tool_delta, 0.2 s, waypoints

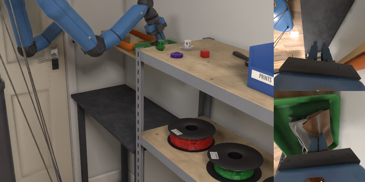R 127 472 1878, 39 89 23, 77 -45 46, 7. L -279 584 2126, 42 89 -15, 82 -31 48, 17. Base. Camera 899, 0 36 93, 100 0 0

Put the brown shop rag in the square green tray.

R499494502501500500499 L500500500 B500500500
